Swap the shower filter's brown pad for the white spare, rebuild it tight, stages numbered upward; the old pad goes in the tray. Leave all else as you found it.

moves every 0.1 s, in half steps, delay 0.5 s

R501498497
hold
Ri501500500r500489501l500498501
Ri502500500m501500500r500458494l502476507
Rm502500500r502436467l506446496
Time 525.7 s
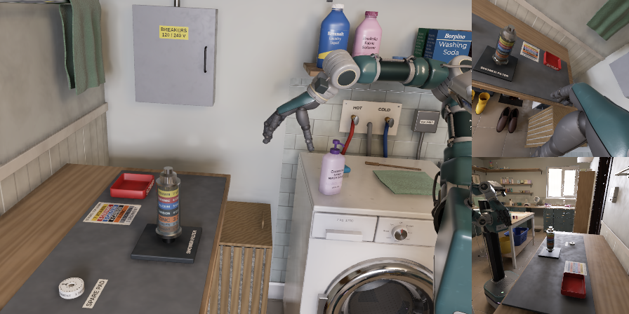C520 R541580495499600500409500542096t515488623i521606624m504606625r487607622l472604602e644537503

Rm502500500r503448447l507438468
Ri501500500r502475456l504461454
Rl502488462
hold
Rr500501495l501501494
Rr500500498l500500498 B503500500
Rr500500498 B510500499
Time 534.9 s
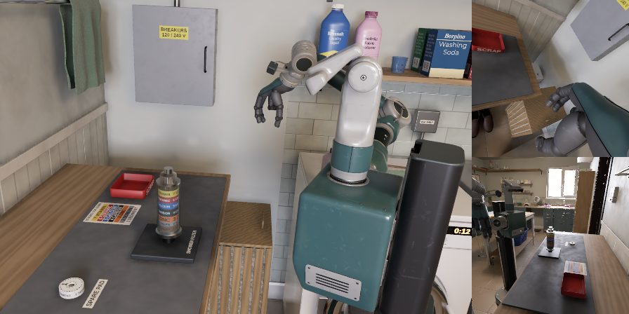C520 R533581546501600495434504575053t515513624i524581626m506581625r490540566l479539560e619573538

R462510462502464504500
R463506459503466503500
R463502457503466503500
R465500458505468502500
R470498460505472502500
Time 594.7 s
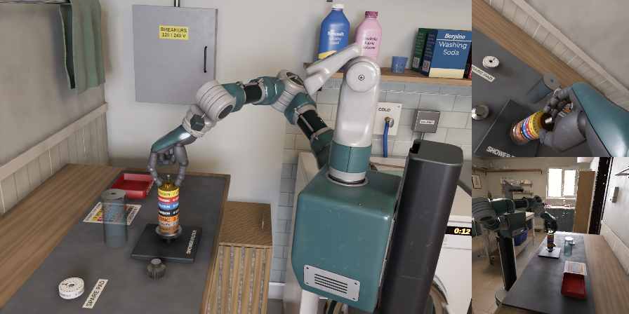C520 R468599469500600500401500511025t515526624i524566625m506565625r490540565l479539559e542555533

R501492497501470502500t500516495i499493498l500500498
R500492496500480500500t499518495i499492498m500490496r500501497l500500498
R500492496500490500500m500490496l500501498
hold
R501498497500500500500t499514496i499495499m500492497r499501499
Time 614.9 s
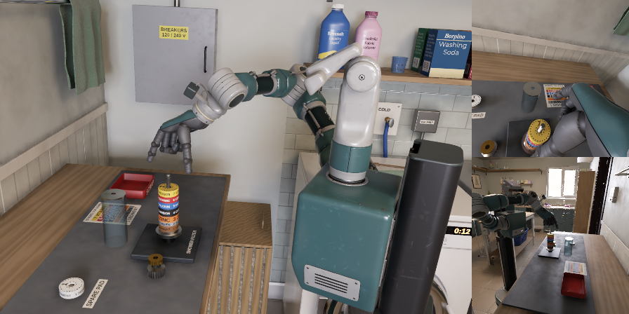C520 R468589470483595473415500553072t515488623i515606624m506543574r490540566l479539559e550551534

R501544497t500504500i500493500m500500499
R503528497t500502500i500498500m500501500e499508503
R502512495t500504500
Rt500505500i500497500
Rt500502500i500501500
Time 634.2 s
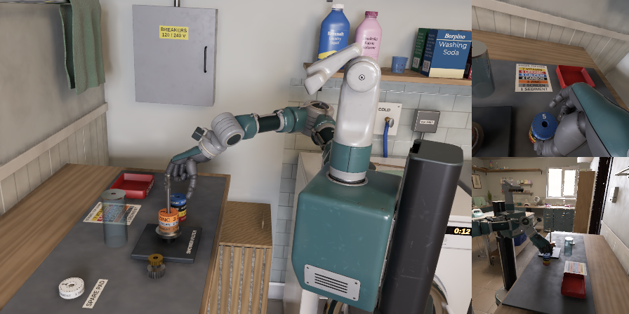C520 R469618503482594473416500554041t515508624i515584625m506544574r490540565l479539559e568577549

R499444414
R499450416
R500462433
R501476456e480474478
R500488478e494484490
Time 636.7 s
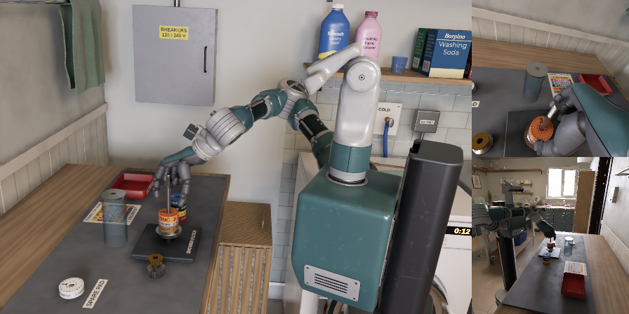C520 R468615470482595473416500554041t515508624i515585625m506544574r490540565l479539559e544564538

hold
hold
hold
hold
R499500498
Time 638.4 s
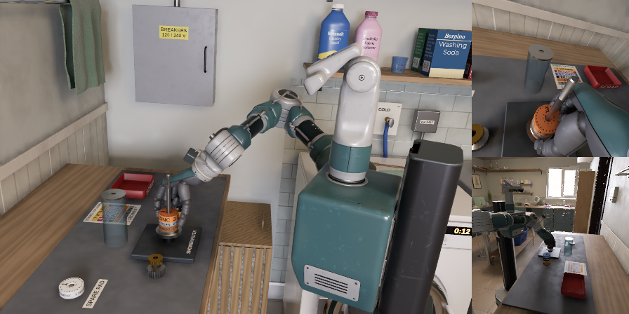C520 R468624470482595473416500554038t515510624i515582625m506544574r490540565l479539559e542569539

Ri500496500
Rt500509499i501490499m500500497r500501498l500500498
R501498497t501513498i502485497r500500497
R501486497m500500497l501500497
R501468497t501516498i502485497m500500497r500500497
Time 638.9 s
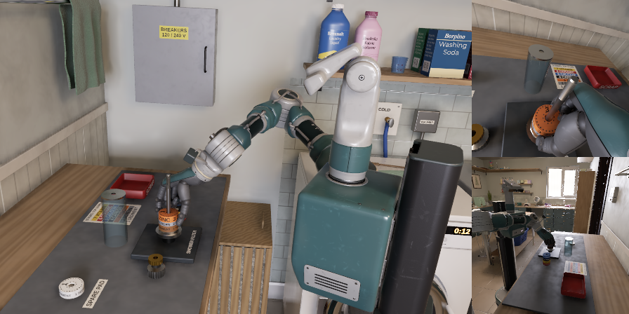C520 R468624470482595473416500554030t515515624i515575625m506544574r490540565l479539559e542569539

R501448497m500500497r500500497l501501498e516470498
R501432497t501516497m500500497l500500498
R501424497i501485497m500500497r499500497l500500498
R499424498
R499426498m500500497r500501497l500501498
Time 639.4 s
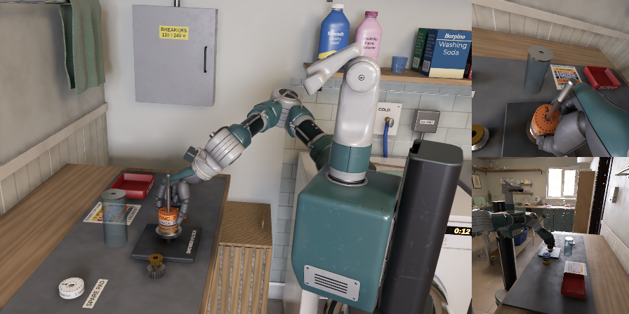C520 R468623470482595473416500554027t515517624i515573625m506544571r491540563l479539557e542568539

R499426498e514470492
R499426498m500500497r500501498l500501498e513470490
R501434502e514476492
R501456519
R501484543m500501499r500501499l500501499
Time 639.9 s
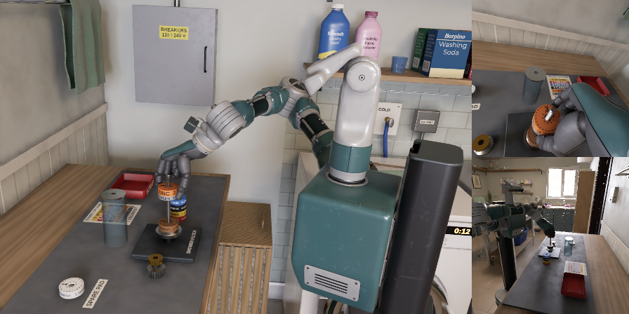C520 R468605470482595473416500554027t515517624i515574625m506544566r490540559l479540554e546561538

R503516568
R503540585
R504558587
R502568584e553556534
R503576575e550552527
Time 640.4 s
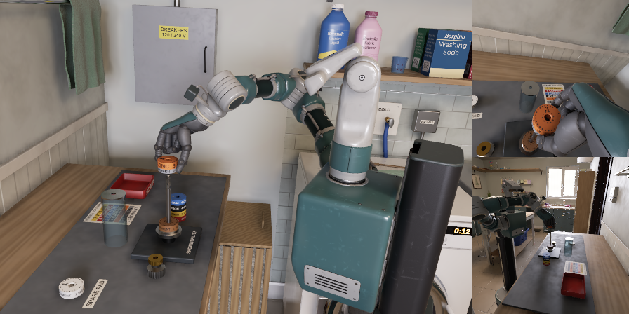C520 R468590473482595473416500554027t515517624i515574625m507544563r490541557l478541552e550554536

R504582566e544552523
R503580549e530546516
R502572530
R501554513
R501536502
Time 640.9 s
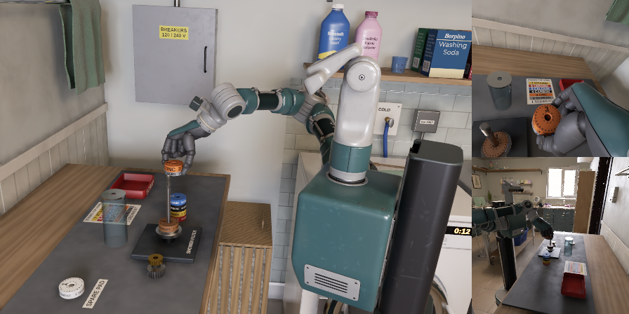C520 R469603495482594472416500554027t515517624i515574625m506545562r490542556l478542551e562567545

R501516497
hold
hold
hold
R501502497
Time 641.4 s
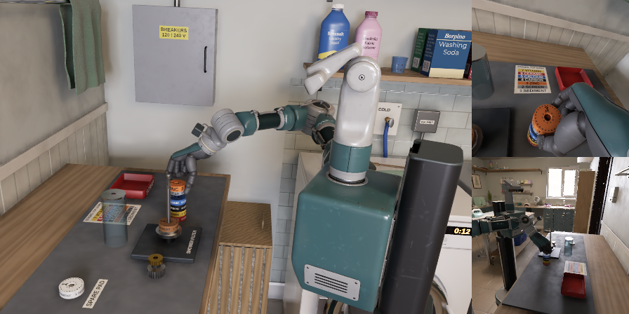C520 R469621505483595472416500554027t515517624i515574625m506545562r490542556l478542551e569578550

R504504498
R504506498
R502506499
R501508497
R501508497
R501498497
hold
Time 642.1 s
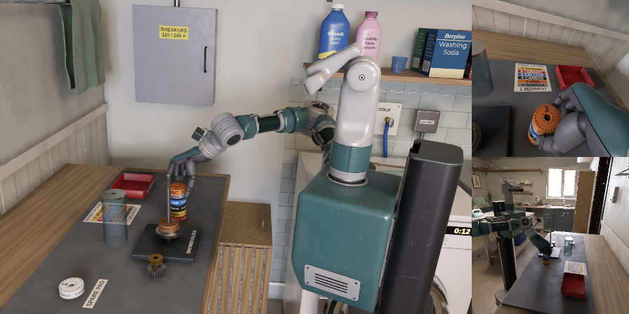C520 R469623505482595473416500554027t515517624i515574625m506545562r490542556l478542551e569579550

hold
hold
hold
hold
Rt500514498i502487498r499501500
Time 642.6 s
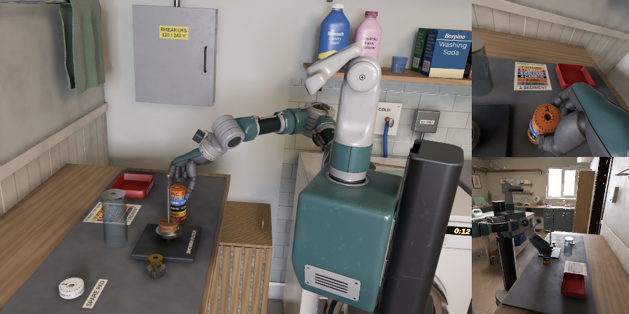C520 R469624505482595473416500554027t515517624i515574625m506545562r490542556l478542551e570579550

Rt500506499i501494499r500501500
Rt500499500i499500500r500499500
Ri499501500r500499500
Rt501498500i500501500
Rt500498500i500502500
Rt500496500i500504500
Rt500493500i500509500m500499505r500499502l500498504
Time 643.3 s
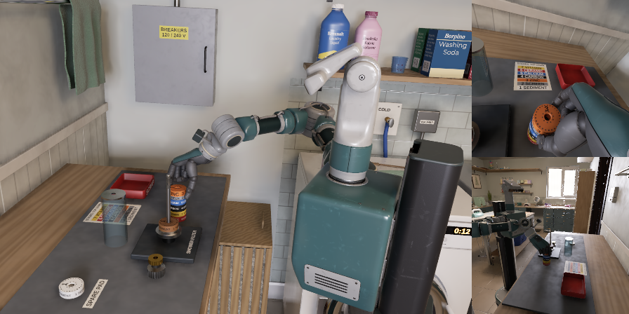C520 R469624505482595473416500554028t515517624i515574625m506545562r490543556l478542551e569579550

Rt500495500m500499506r500499506l500499503
Rm500500506l501498506
Rm500500506l500500503
R501492497m500500505r500500502l500500503
R500478496m500499504r500500502l500500502
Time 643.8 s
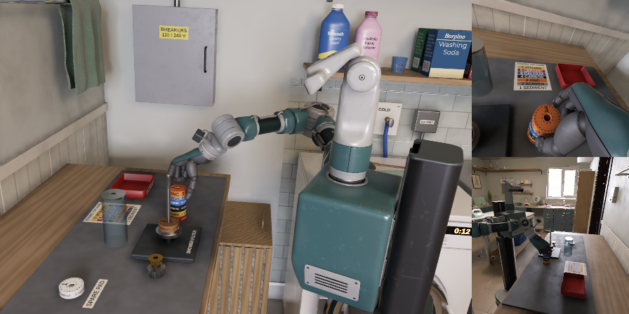C520 R469624505482595473416500554036t515511624i514580626m507545563r490541556l478541552e569579550

R500458496m500500503r500500502
R500442494r500500502
R500430480r500500502l501500501
R500422459r500500502
R500426437e466452482
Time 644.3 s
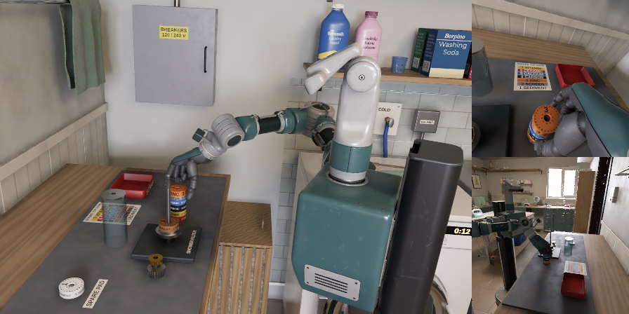C520 R469622505482595473416500554041t515508624i515585625m506544573r490540563l478540557e569579550

R497434421l500499501e458448478
R498444412e452448472
R499450409e450452469
R500458411e451454466
R499464416e453458465
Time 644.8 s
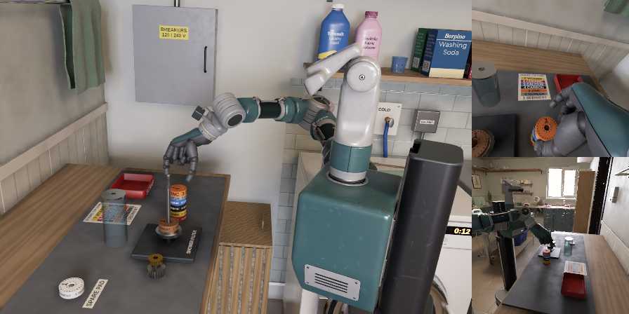C520 R469606500482595473416500554041t515508624i515585625m506544574r490540566l479540559e567573548

R499474431e462468470
R500484452e474480480
R501492476e487492490
Re497498497
R500500496
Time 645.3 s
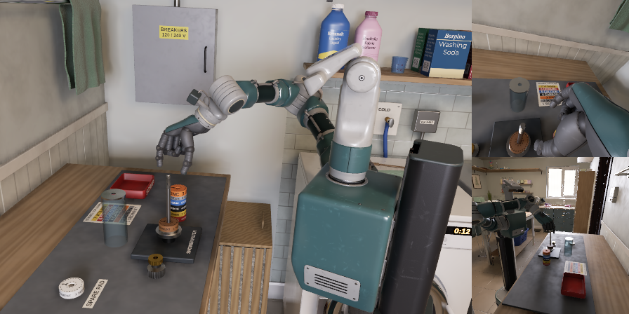C520 R469593478482595473416500554041t515508624i515585625m506544574r490540566l479539560e554560541

hold
hold
hold
hold
R503500497
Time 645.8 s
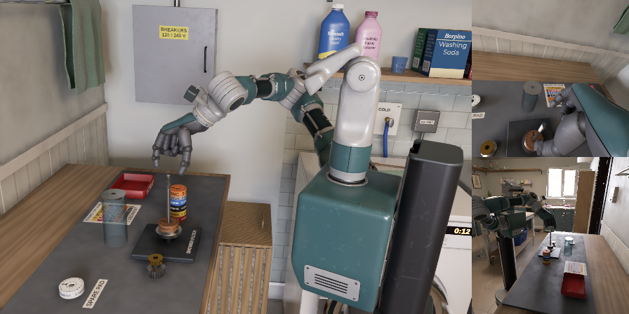C520 R468590469482595473416500554041t515508624i515585625m506544574r490540566l479539560e548554535

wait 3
R499510498
R499524498
R499548498
R502566499
R502576499
R501580497e491530510
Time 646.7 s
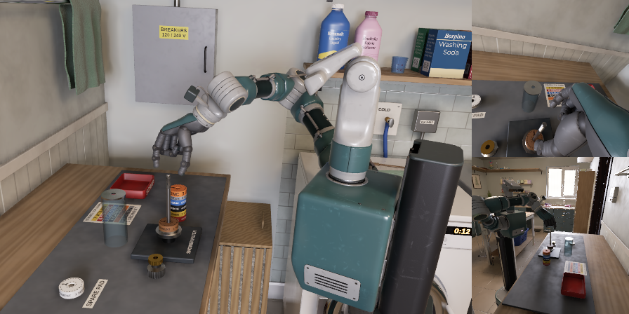C520 R468590469482595473416500554041t515508624i515585625m506544574r490540566l479539560e548554535

R502580495
R502580495
R501574497
R501564497
R503546497
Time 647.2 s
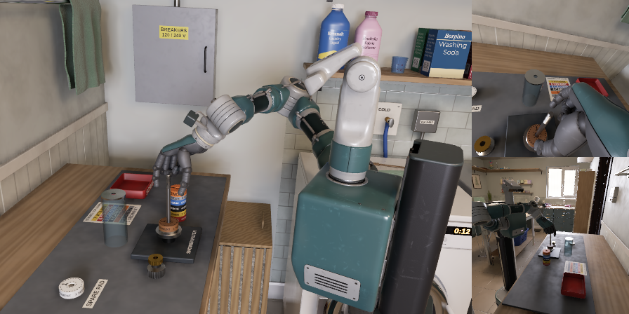C520 R468605470482595473416500554041t515508624i515585625m506544574r490540566l479539560e546560538

R503530497500500500500e497512503
R501514497
hold
hold
Rt500503500i501498500
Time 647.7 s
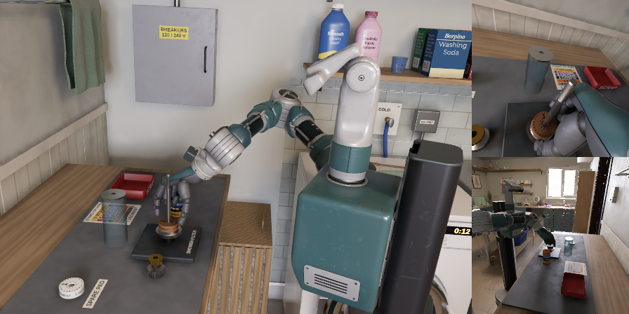C520 R468624470482595473416500554041t515508624i515585625m506544575r490540566l479539560e542569539

Rt500505500i501495500
R501500497t500505500i500495500
Rt500504500i500495500
Rt500504500i500495500
Ri500495500
Rt500504500i500495500
Rt500504500i499500500
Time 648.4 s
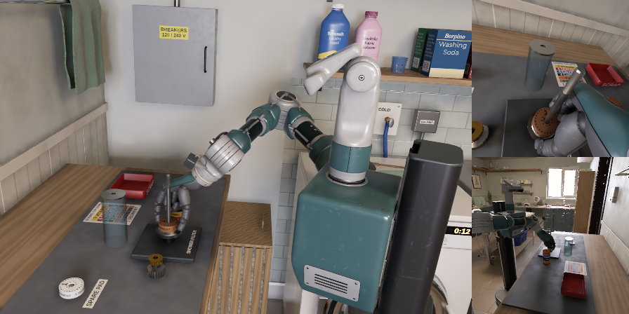C520 R468627470482595473416500554035t515512624i515581625m506544575r490540566l479539560e542570539

Rt500499500i500499500
Rt501514498i502485497m500500498r500500499l500500499
Rt502528493i504470491m500500497r500500497l501500497
Rt503539487i505461485m500500497
R501496497m500500497r500500497
R500486496t504539487i504462486m500500497r500500497l501500497
R498472496t506538487i502461485m500500497
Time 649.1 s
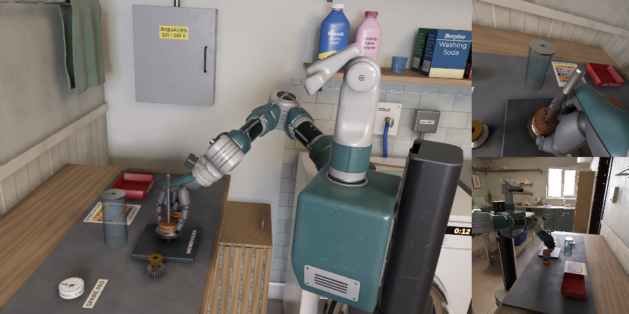C520 R468627470482595473416500554028t515517624i515576625m507544574r490540566l479539560e541570539

R498456496t509538487m500500497r500500497
R501446497t511539487m500500497r500500497l500500498
R502442499t508539486i507463486m500500497l500500498
R502436499
R501438497m500500497r500501498l500501498e516472496
R501442497e516472496
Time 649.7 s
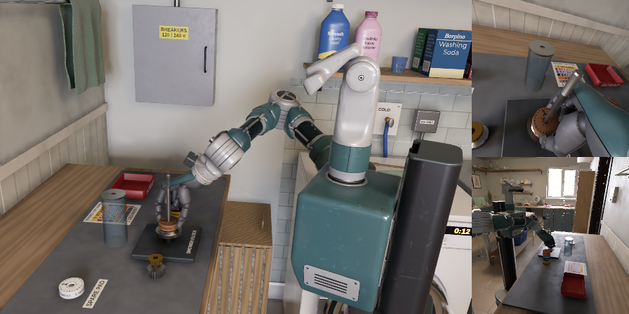C520 R468625470483595472416500554025t511519624i516574625m507544569r490540561l479539555e542568539

R499444498e513476495
R499444498t504539486m500501499r499501499l500501499e511480495
R499444498e511480495
R499444498e511482495
R501444497r500502499l500501500e508482494
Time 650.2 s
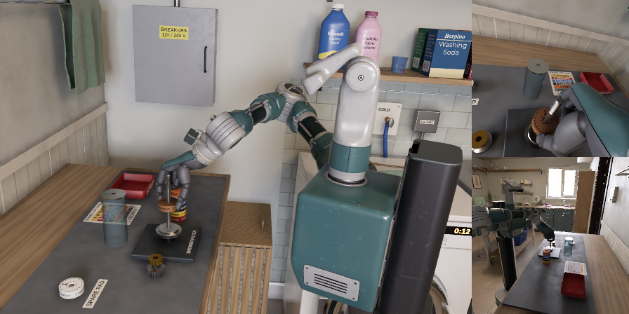C520 R468612470483595473416500554026t516518624i514573625m507544565r491540558l479539553e545563539

R500444500e508482494
R496450506e509486496
R491460515e509494501
R478480542500502500500e513510510
R464506565499506498500e511524517
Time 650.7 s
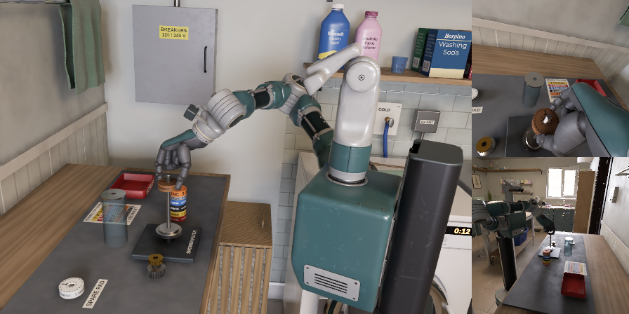C520 R468599470483595472416500554026t516518624i514573625m507545563r490541556l478541551e547557537

R455522584500508500500e513532521
R452526587500508500500t502539486
R453528589502510499500
R453530589502510499500
R453534589501510502500
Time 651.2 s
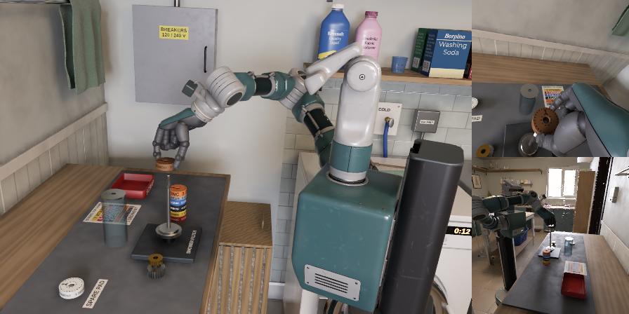C520 R466588474482594473416500554026t517519624i514573625m507545563r490543556l478542551e550555537

R453538589501512502500e498528510
R454538586501512502500e492524506
R453538585501512502500e486524504
R453542585500512500500e484526502
R455546584502512499500
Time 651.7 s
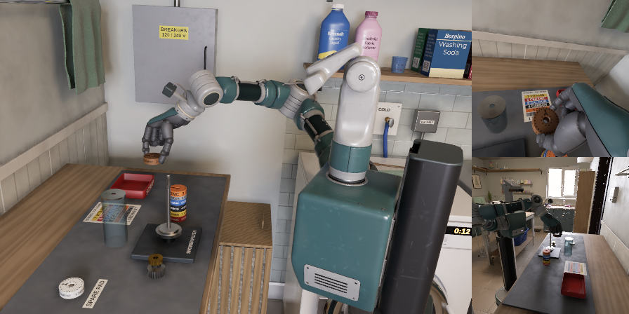C520 R454594497481595474420501560026t516519624i514574625m507545563r490543556l478542551e551563541

R457548583503512501500
R456550581501512502500
R458554580501510502500
R460558575501508502500
R468562559501506502500t502539486i507462485e471530493
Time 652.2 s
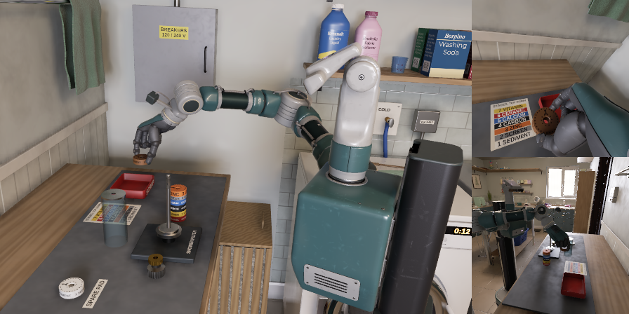C520 R441605521478594475427501568026t516519624i514574625m507545563r490543556l478542551e549570543

R478558540500506500500
R490546517
R499530503
R503514497
hold
